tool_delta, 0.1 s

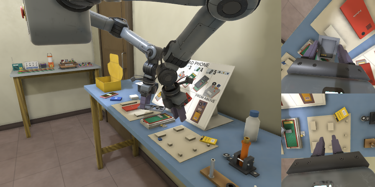R 157 331 725, 32 92 23, 59 0 -81, 26. L 17 375 991, -16 98 6, 39 1 92, 64. Base. Camera 1382, -1 30 95, 100 2 0

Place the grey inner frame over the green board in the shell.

R500500500 L487488498503500483494 B500500500
